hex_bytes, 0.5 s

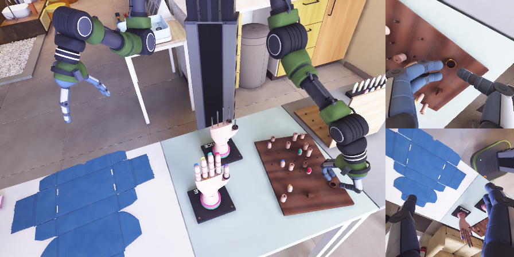R -377 439 576, 0 100 1, 57 0 82, 126, tips 0 -75 146, 12 74 147, -12 74 147. L 422 755 443, -8 99 11, 59 13 -80, 24, tips 0 21 130, 12 -20 130, -12 -20 131. Base. Camera 792, -7 71 70, 100 10 0

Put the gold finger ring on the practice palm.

8008008008008008000008008008008008008008008008008048268ED800800800CFF800800800800800800800800800800800800
